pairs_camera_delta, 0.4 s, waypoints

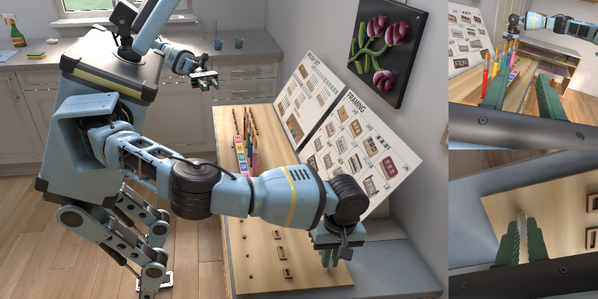R 254 268 786, 2 83 56, -100 6 -5, 12. L -51 -240 1259, 33 48 -81, -94 20 -26, 36. Base. Camera 1559, -2 -83 -55

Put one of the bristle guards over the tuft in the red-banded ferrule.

R: position x=-4 y=-67 z=-33 rotation rx=+0.0 ry=+0.1 rz=-0.1 grip=-12 | L: position x=+0 y=+0 z=+0 | base forward=+0 left=+0 turn_left=+0.0
